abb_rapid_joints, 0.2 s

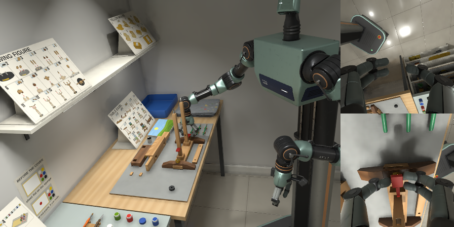R joints -4 47 71 53 -73 -161, 376 -551 58, 3 7 -100, -82 57 1, 23, tips 0 -21 129, 12 20 131, -12 19 130. L joints -21 24 133 25 -104 -129, 306 280 178, 7 -4 -100, 83 55 3, 32, tips 0 25 130, 12 -24 131, -12 -24 131. Torso joints 874. Base. Camera 843 981 992, -21 -88 -42, -94 30 -15
T_ROB_R: MoveAbsJ [-3.7,46.6,70.9,53.5,-72.6,-160.7], vmax, fine, tool0;
T_ROB_R: g_MoveTo 23.5;
T_ROB_R: Set_thumb [0.0,-20.9,128.9];
T_ROB_R: Set_index [11.5,19.9,130.7];
T_ROB_R: Set_middle [-11.5,19.5,130.4];
T_ROB_L: MoveAbsJ [-21.5,24.3,133.0,24.9,-103.7,-128.9], vmax, fine, tool0;
T_ROB_L: g_MoveTo 31.7;
T_ROB_L: Set_thumb [0.0,25.0,129.6];
T_ROB_L: Set_index [11.5,-23.9,131.0];
T_ROB_L: Set_middle [-11.5,-23.7,130.9];
Set_torso [873.8];
Set_base [0.0,0.0,0.0];

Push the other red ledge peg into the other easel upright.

T_ROB_R: MoveAbsJ [-3.6,46.5,70.7,53.4,-72.7,-160.8], vmax, fine, tool0;
T_ROB_R: g_MoveTo 14.4;
T_ROB_R: Set_thumb [0.0,-16.5,129.8];
T_ROB_R: Set_index [11.5,15.5,130.7];
T_ROB_R: Set_middle [-11.5,15.1,131.2];
T_ROB_L: MoveAbsJ [-21.4,24.2,133.0,24.9,-103.8,-128.9], vmax, fine, tool0;
T_ROB_L: Set_thumb [0.0,25.7,130.1];
T_ROB_L: Set_index [11.5,-24.0,130.9];
T_ROB_L: Set_middle [-11.5,-24.0,130.8];
